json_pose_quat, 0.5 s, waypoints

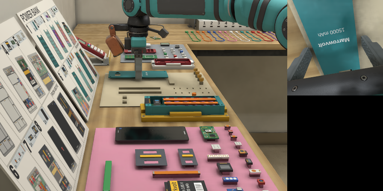R 884 -521 842, 0 0 -100, -23 97 0, 92. Camera 606 818 1208, 18 -93 -31, -98 -19 1
{"arm": {"position": [0.884, -0.521, 0.842], "rotation": [0.000, 0.117, -0.993, -0.001], "gripper": 0.092}}

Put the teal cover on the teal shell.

{"arm": {"position": [0.885, -0.521, 0.842], "rotation": [0.001, 0.117, -0.993, -0.002], "gripper": 0.067}}
